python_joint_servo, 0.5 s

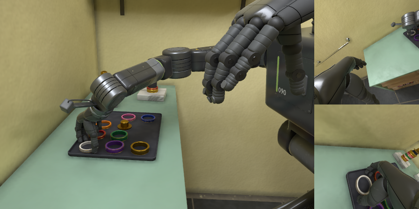R joints 93 3 -91 50 49 -93 106, 676 -90 798, 3 1 -100, 53 -85 1, 64, tips 15 7 124, 23 86 125, 6 86 125, -10 40 66, -21 39 60. L joints 9 116 34 122 106 -75 45, 396 303 1092, 0 0 -100, -100 0 0, 96, tips 15 12 123, 21 -106 124, 4 -106 125, -13 -107 122, -28 -104 102. Torso joints 187. Base. Camera 562 578 1179, -13 -92 -36, -99 13 2
right.servo_j([1.616, 0.056, -1.591, 0.878, 0.862, -1.631, 1.856])
right.gripper.move(0.064)
right.move_thumb(0.015, 0.007, 0.124)
right.move_index(0.023, 0.086, 0.125)
right.move_middle(0.006, 0.086, 0.125)
right.move_ring(-0.010, 0.040, 0.066)
right.move_little(-0.021, 0.039, 0.060)
left.servo_j([0.165, 2.032, 0.602, 2.128, 1.843, -1.307, 0.793])
left.gripper.move(0.096)
left.move_thumb(0.015, 0.012, 0.123)
left.move_index(0.021, -0.106, 0.124)
left.move_middle(0.004, -0.106, 0.125)
left.move_ring(-0.013, -0.107, 0.122)
left.move_little(-0.028, -0.104, 0.102)
torso.move(0.187)
base.move(0.000, 0.000, 0.000)

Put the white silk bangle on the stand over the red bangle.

right.servo_j([1.615, 0.055, -1.592, 0.877, 0.862, -1.629, 1.856])
right.gripper.move(0.038)
right.move_thumb(0.015, 0.014, 0.124)
right.move_index(0.023, 0.076, 0.125)
right.move_middle(0.006, 0.076, 0.125)
left.servo_j([0.163, 2.034, 0.602, 2.126, 1.843, -1.307, 0.793])
